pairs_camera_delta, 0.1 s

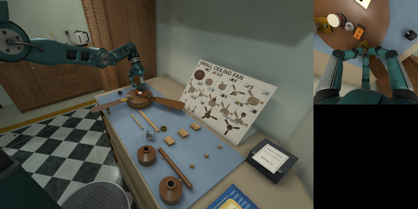R -118 -121 997, 2 81 58, -57 -47 68, 17, tips 0 -17 151, 14 8 151, -15 9 151. Base. Camera 566, -2 -81 -58

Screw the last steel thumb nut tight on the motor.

position x=+0 y=-1 z=+0 rotation rx=+0.0 ry=-0.4 rz=-0.3 grip=-15 thumb thumb_x=+0 thumb_y=+12 thumb_z=-6 index index_x=-14 index_y=-8 index_z=-9 middle middle_x=+16 middle_y=-9 middle_z=-9 | base forward=+0 left=+0 turn_left=+0.0
